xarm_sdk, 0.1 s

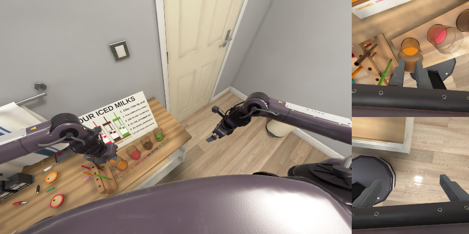R 388 -276 166, 20 16 -97, 64 -77 0, 110. L 342 264 159, 0 0 -100, 2 -100 0, 19. Base. Camera 126 -13 746, 57 -10 -82, -18 -98 0
right.set_servo_cartesian([387.7, -275.6, 165.7, 179.9, -14.8, 40.0])
right.set_gripper_position(850)
left.set_servo_cartesian([342.4, 264.4, 159.4, 179.7, 0.1, 0.9])
left.set_gripper_position(149)
base.move(0.0, 0.0, 0.0)

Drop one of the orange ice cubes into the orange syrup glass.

right.set_servo_cartesian([387.8, -275.7, 165.6, 179.9, -14.8, 40.0])
left.set_servo_cartesian([341.9, 264.4, 156.3, 179.8, 0.1, 0.9])
left.set_gripper_position(128)
base.move(-0.1, 0.2, 0.0)
